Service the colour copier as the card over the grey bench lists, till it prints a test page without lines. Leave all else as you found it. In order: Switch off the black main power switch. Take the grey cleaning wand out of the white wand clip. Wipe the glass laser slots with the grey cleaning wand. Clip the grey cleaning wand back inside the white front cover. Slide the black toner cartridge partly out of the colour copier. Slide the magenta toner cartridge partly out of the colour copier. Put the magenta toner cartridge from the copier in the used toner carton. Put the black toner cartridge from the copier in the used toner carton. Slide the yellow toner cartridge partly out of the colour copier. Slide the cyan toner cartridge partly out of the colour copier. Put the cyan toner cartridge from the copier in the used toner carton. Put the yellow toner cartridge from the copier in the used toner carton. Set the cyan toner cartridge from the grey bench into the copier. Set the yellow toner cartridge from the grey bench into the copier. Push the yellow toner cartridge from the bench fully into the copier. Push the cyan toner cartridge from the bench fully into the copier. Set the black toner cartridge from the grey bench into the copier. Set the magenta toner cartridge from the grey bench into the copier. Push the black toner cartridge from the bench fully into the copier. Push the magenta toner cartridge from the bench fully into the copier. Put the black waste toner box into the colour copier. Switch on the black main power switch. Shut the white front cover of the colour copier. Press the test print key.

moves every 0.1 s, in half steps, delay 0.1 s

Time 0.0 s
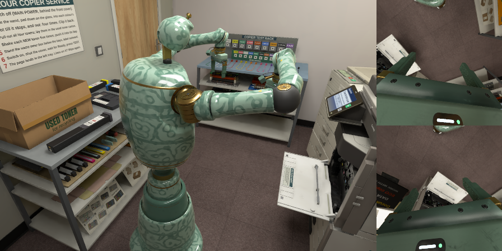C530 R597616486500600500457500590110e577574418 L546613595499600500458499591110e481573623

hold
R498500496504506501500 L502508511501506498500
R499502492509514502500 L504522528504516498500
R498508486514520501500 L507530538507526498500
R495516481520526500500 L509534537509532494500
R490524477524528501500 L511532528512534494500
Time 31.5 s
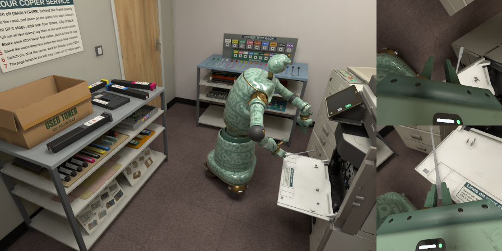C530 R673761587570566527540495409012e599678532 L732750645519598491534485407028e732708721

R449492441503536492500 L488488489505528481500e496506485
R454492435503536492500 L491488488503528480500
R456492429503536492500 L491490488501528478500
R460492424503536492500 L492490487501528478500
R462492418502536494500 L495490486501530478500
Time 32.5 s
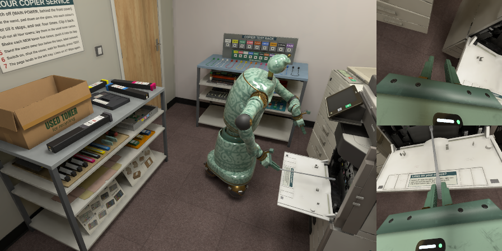C530 R651757545579556476472499404012e579663538 L729744638547584474474485405028e730710718

R508494436501522496500 L502492481496528479500
R519496465 L502490481495528481500
R520498487 L502490481493528480500
R511498496 L501492478491528478500
L501492478490528480500
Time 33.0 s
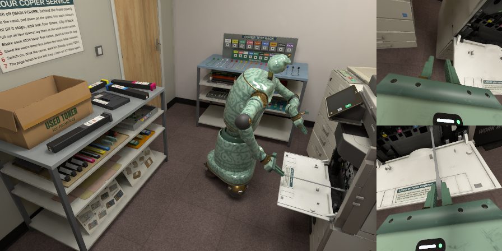C530 R654756533577554467460501408012e579662539 L730742632554572456447488416028e732708721

L499492479489528482500
L499492479489528482500
L499492479487528480500
L497492478486526479500
L494492478485526481500
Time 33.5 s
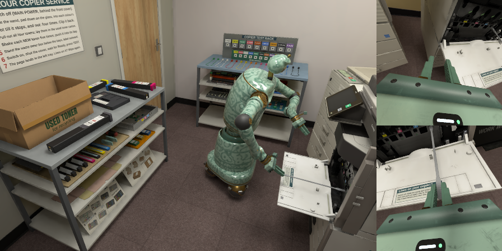C530 R654756533577554467460501408012e579663539 L729740626551556435425492434028e734704726

L490494477486526482500
L486494479485526481500
L485494481485522484500
L488496486488516489500
L492498491493510492500
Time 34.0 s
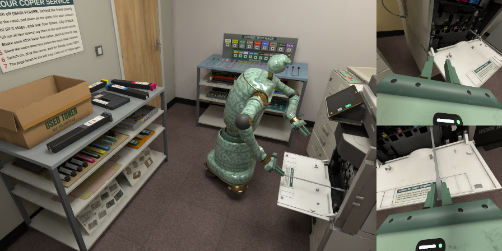C530 R654756533577554467460501408012e579663539 L726739620543538418412498453028e734702729

hold
hold
hold
R504498498
R511498496
R516498492
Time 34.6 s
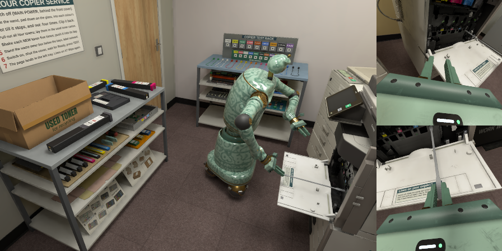C530 R654756532577554467460501408012e579663539 L725739619541535416410499456028e734703729

R516498492
R512496494
R507494498
R507496498
R507498498
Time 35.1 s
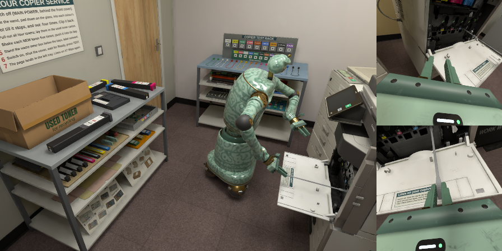C530 R658756531577554467460501408012e580663538 L726739619541535416410499456028e734703729

hold
hold
hold
hold
R509500494
R520500490499500502500
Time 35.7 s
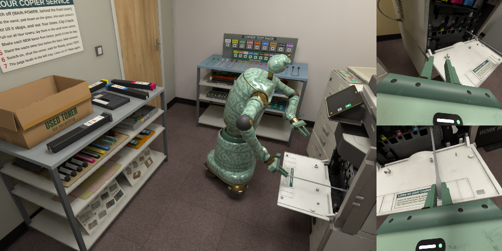C530 R659755530577554467460501408012e580664538 L726739619541535416410499456028e734703729

R531500489500500503500
R536500485502502504500
R538502483
R538502483502500504500
R538502483
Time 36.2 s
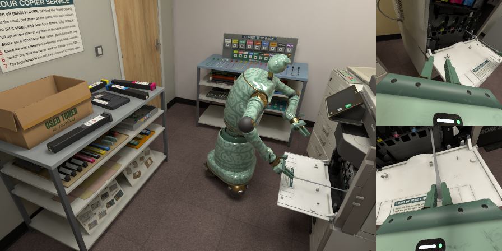C530 R667756527576556467460500409012e584666536 L726739619541535416410499456028e734703729

R536500485502500504500
R538500483
R538502483500500503500
R536502482500500503500
R536500485502500504500
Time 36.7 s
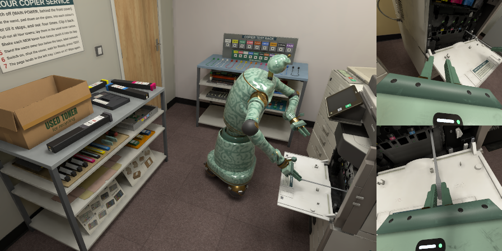C530 R678757522574559468460500408012e589670534 L726739619541535416410499456028e734703729

R536500485
R538502483502500504500
R536502482
R538502483502500504500
R538500483
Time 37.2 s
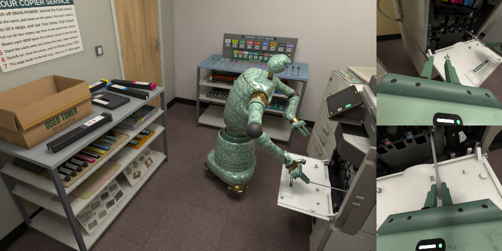C530 R688757517572562469460501408012e596674532 L726739619541535416410499456028e734703729

R536500485500500503500
R536500485500500503500
R538500483502500504500
R536502482502502504500e540500493
R536502482499502504500e542500494
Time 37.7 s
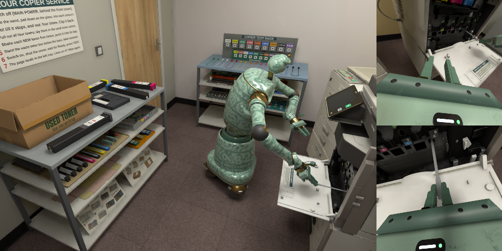C530 R699758513570564470460501408012e604677531 L726739619541535416410499456028e734703729

R538500483499500504500
R536502485502500504500
R536502485502500504500
R535502484
R528500486500500503500
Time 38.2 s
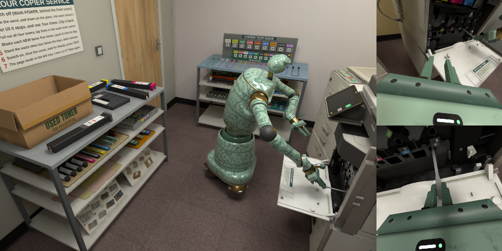C530 R709759508568567470460500408012e615677530 L726739619541535416410499456028e734703729

R519500492500500503524
R510498497
hold
R500498500
hold
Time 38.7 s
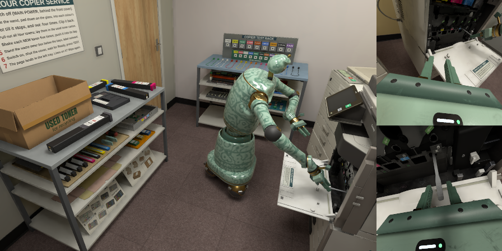C530 R714759506567568471460500408036e621677530 L726739619541535416410499456028e734703729

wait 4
R497498500
hold
R499496502
hold
hold
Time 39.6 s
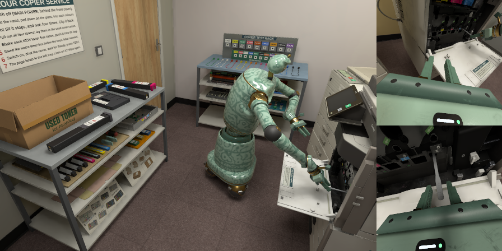C530 R714759506567568471460500408036e621677530 L726739619541535416410499456028e734703729

R502502501516508485500
R503504502531516469500
R500504500535518464500
R498500499534516465500
R500498500533516467500
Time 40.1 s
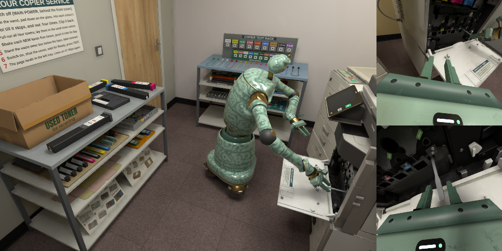C530 R715760506577559476453528416036e615684531 L726739619541535416410499456028e734703729

R503498500531518466500
R503498500532518464500
R500498497535518464500
R500496497539520459500
R504496498548526451500
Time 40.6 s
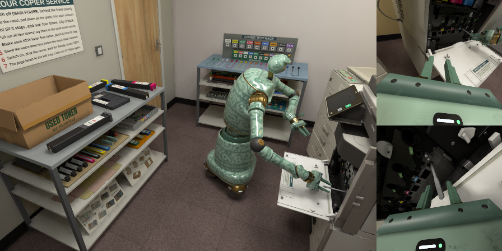C530 R715760506590539479457567440036e606704540 L726739619541535416410499456028e734703729

R502496497554532443500
R502494497554532443500
R502494497551528446500
R504494498542524454500
R503494500531518466500
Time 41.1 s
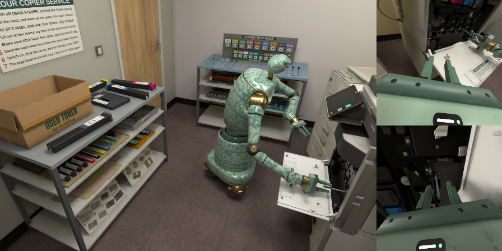C530 R715759505593506465490599490036e609727562 L726739619541535416410499456028e734703729

hold
R502496501504502495464
hold
hold
hold
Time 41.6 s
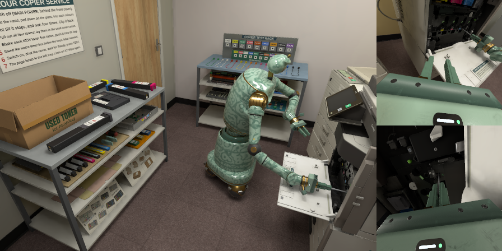C530 R715758504591499459501600500004e612732568 L725739619541535416410499456028e734703729

hold
hold
R504498498504500508500
R507494498505500514500
R511496496503500512500
R516502492
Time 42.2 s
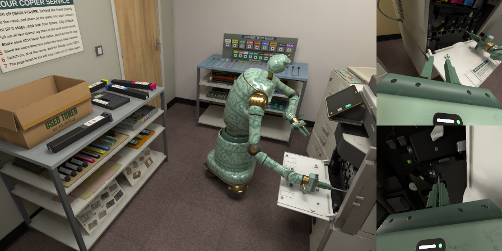C530 R716757504591501459499600501004e611731567 L725739619541535416410499456028e734703729

R527506488
R536506485
R542506481
R542506481
R540504480
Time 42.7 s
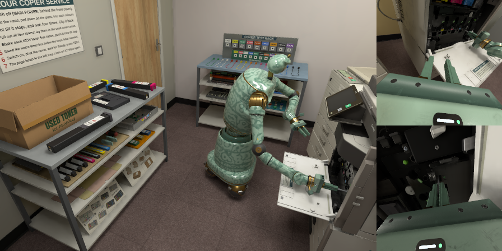C530 R724756501591502459498600501004e620730564 L725739619541535416410499456028e734703729

R538504483
R523504490
hold
hold
hold
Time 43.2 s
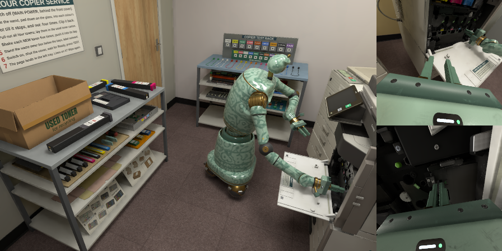C530 R731757498591502459498600501004e629727562 L725739619541535416410499456028e734703729

R485504506
R465504516
R454506521
R455506519
R458506519
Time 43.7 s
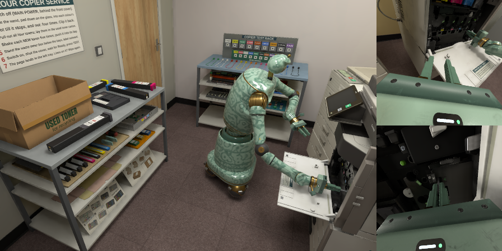C530 R725756501591502459498600501004e621729564 L726739619541535416410499456028e734703729

R458504519
R458504519
R458504516
R457504517
R458504519
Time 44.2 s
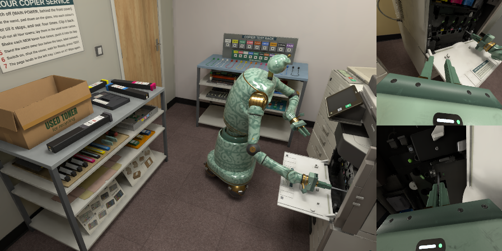C530 R714756505591502459498600501004e609732568 L726739619541535416410499456028e734703729

R458504519
R458504519
R458504519
R458504519
R458504519
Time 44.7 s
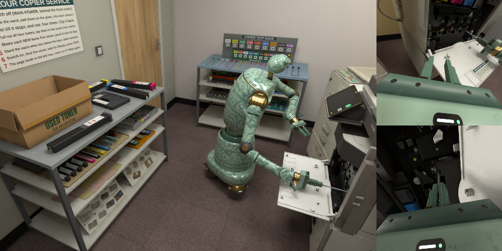C530 R703756510591502459498600501004e598732573 L726739619541535416410499456028e734703729

R458504519
R457504517
R455504519
R457502520
R458504519
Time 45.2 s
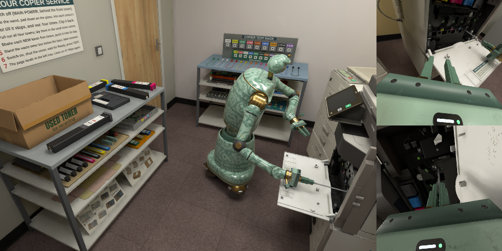C530 R692756515591502459498600501004e587731578 L726739619541535416410499456028e734703729

R458504519
R458504519
R458502519
R457502517
R457504517e458474506
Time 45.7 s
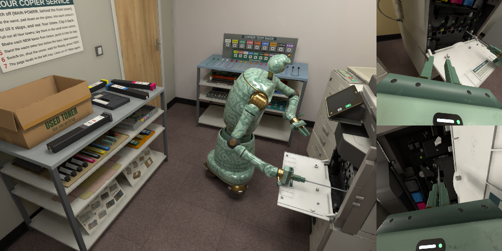C530 R681756520591502459498600501004e578728584 L726739619541535416410499456028e734703729

R458504519
R458504519
R457502520
R457502520
R458502519
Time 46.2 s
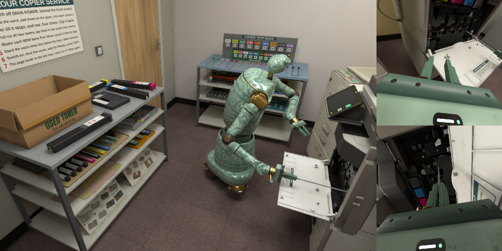C530 R670756525591502459498600501004e570724588 L726739619541535416410499456028e734703729

R457502517
R459502517504500505500
R474504511
hold
hold
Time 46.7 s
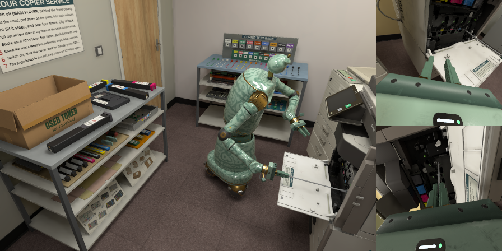C530 R661756529591502459499600501004e564720594 L725739619541535416410499456028e734702729

R516502492
R534502485504500508500
R542502481
R541504483
R541504483
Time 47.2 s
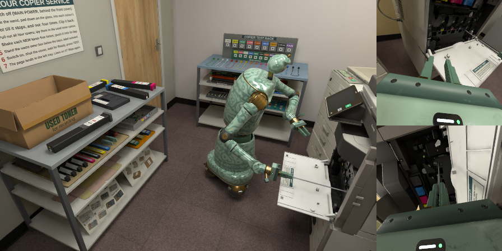C530 R666756526591502459498600501004e567722591 L725739619541535416410499456028e734702729

R540504480
R540504480
R539504482
R539504482
R541504483
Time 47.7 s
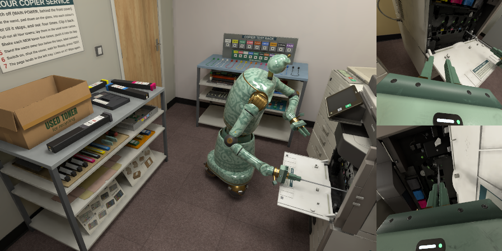C530 R678756521591502459498600501004e575727585 L725739619541535416410499456028e734703729

R541504483
R539504482
R539504482
R539504482
R541504483
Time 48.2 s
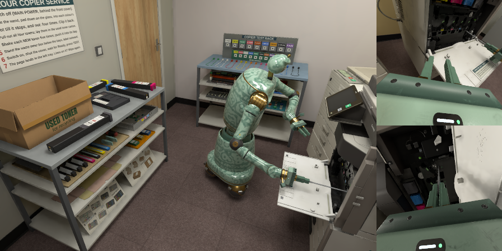C530 R689756516591502459498600501004e584730579 L725739619541535416410499456028e734703729

R542504481
R539504482
R539504482
R539504482
R540504480
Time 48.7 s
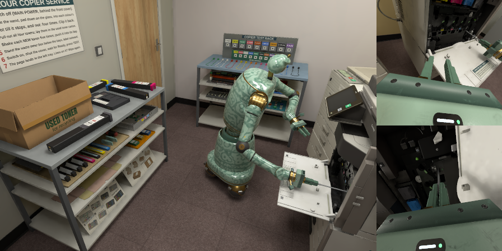C530 R700756512591502459499600501004e595731574 L725739619541535416410499456028e734703729

R542504481
R541504483
R541504483
R539504482
R539504482
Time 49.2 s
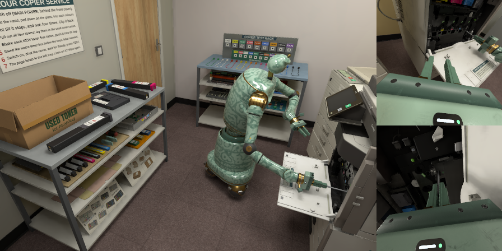C530 R711756507591502459499600501004e606732569 L725739619541535416410499456028e734703729

R542504481
R542504481
R542504481
R540504480
R539504482
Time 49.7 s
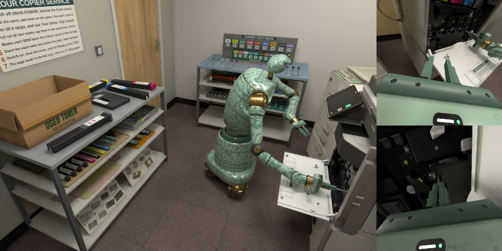C530 R722757502591502459499600501004e618730565 L725739619541535416410499456028e734703729

R541504483
R538504483
R524504488
hold
hold
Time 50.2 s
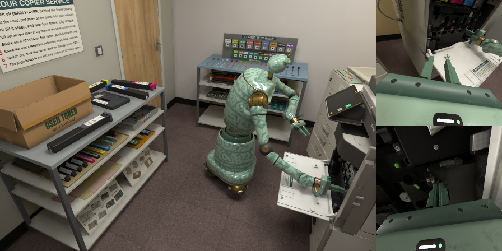C530 R731757498591502459499600502004e629727562 L725739619541535416410499456028e734703729

R507504498 L500500500
R503504500
R487504508
R466506515502498507500
R455506519
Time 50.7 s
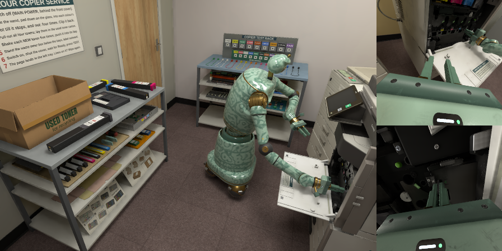C530 R730756498591502459499600501004e628728563 L726739619541535416410499456028e734703729

R455504519
R457504520
R458504519
R458504519
R457504517
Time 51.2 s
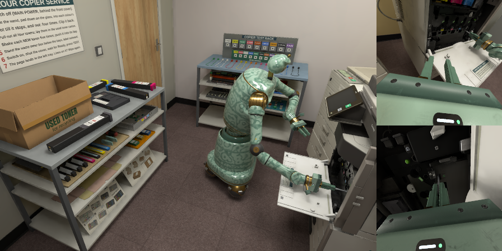C530 R719757503592502460499600501004e614731566 L725739619541535416410499456028e734703729

R458504519
R458504519
R458504519
R458504519
R458504519
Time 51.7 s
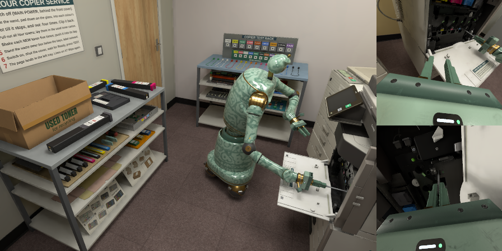C530 R707756508592502460499600501004e602732570 L725739619541535416410499456028e734703729

R457504520
R455504519
R457502517
R458502519
R458502519504500508500
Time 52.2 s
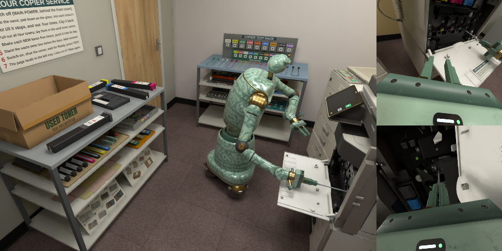C530 R696756513592502460499600501004e592731575 L725739619541535416410499456028e734703729

R458504519
R458504519e455480506
R455504519
R458502519
R458504519
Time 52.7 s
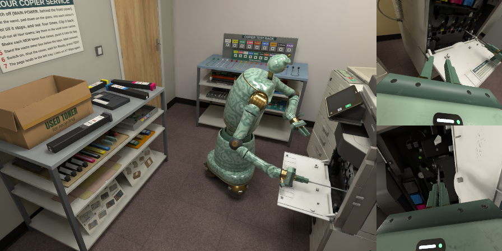C530 R685756518592502460498600501004e582728580 L725739619541535416410499456028e734702729

R458504519
R457504520
R457502517
R457502517
R458502519
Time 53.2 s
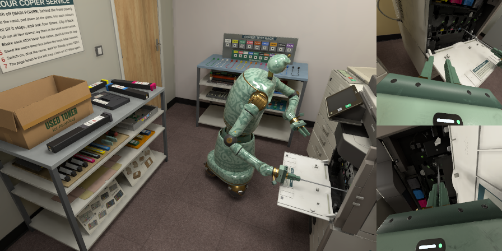C530 R675756523592502460498600501004e573725586 L725739619541535416410499456028e734702729

R457504520
R457504520
R457502517502500507500
R461502515
R474502511
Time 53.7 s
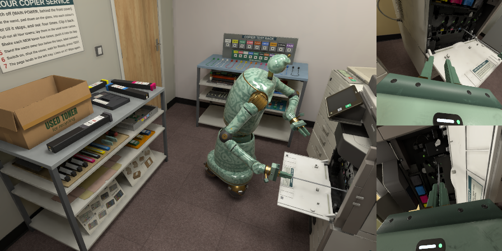C530 R664756528592502460498600501004e566721592 L725739619541535416410499456028e734702729

hold
hold
hold
R516502492
R534502485
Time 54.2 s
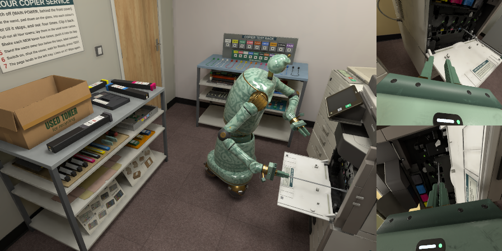C530 R661756529592502460498600501004e564720593 L725739619541535416410499456028e734702729

R542504481
R541504483
R541502483
R539502482
R539504482
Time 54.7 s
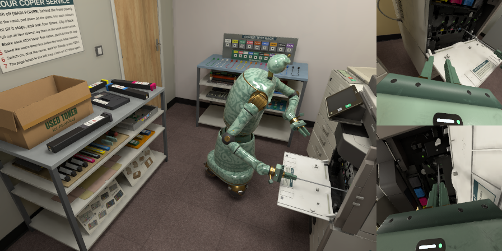C530 R672756524591502460498600501004e571724588 L725739619541535416410499456028e734702729

R539504482
R539502482
R541504483
R541504483
R540504480
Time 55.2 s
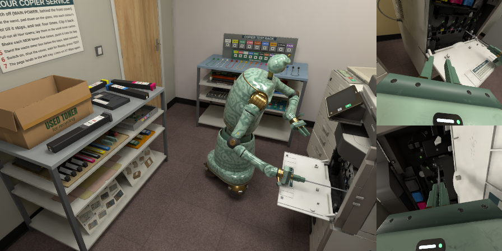C530 R683756519592502460499600501004e579728582 L725739619541535416410499456028e734702729

R539502482504500508500
R539504482
R541504483
R542504481
R542504481
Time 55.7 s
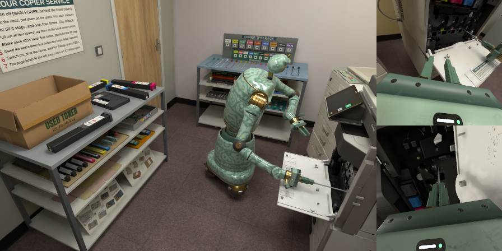C530 R694756514591502460498600501004e589730577 L725739619541535416410499456028e734702729

R539504482
R539504482
R539504482
R539504482
R539504482
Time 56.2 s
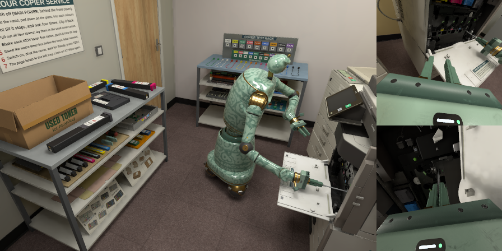C530 R705756509591502460498600501004e599732572 L725739619541535416410499456028e734702729

R542504481
R542504481
R542504481
R539504482
R539504482
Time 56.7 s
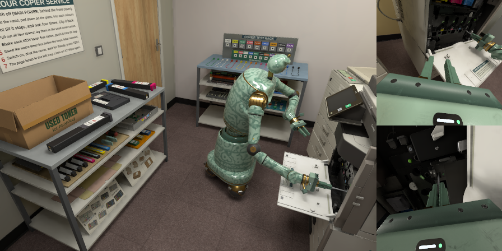C530 R717756504591502460498600501004e611731567 L725739619541535416410499456028e734702729

R541506483
R542504481
R540504480
R540504480
R538504483
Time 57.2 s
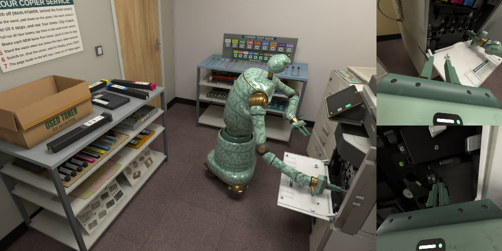C530 R728756499591502460499600501004e624729563 L725739619541535416410499456028e734702729

R524504491
R508504496
hold
hold
R485506506
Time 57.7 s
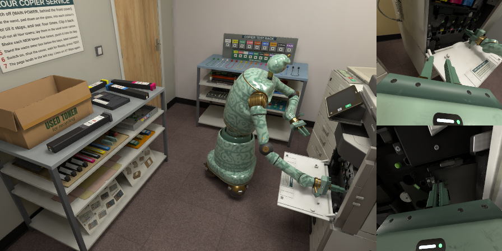C530 R731757498592502460498600501004e629727562 L725739619541535416410499456028e734702729

R465506516
R454506521
R455504519
R458504519
R458504519
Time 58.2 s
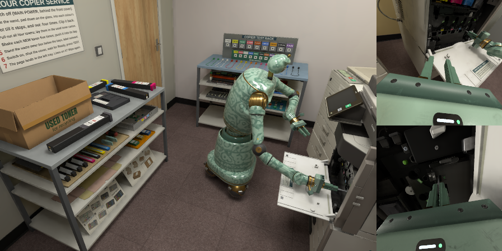C530 R722756502591502459499600501004e619730565 L725739619541535416410499456028e734702729

R458504519
R457504517
R457504517
R457504517
R458504519
